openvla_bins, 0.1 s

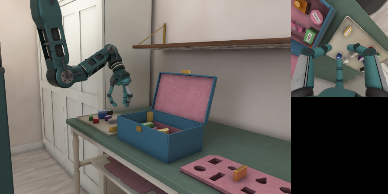R -111 28 1064, 3 97 24, -71 -15 68, 47, tips 0 -32 153, 28 16 152, -27 16 153. Base. Camera 349, 2 -99 -17

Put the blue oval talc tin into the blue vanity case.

118 127 144 131 118 129 81 128 128 128 128 128 128 128 128 128 128 128 128
